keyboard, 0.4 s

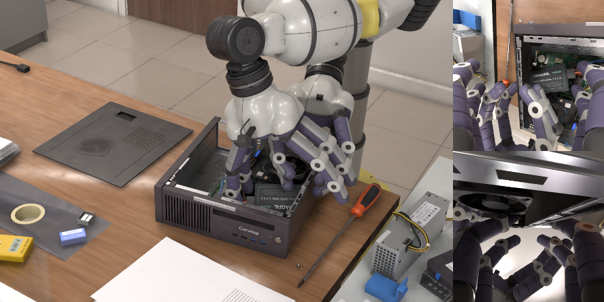R 179 827 1159, -21 50 -84, 98 5 -21, 39, tips 29 -33 234, 29 32 234, -29 32 234, -29 -32 234. L 150 837 1136, 36 93 -10, -85 38 37, 202, tips 29 115 234, 29 -115 234, -29 -115 235, -29 116 234. Camera 930, 1 55 84, 100 -2 0

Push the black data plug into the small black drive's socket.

L> d2 f3 x1
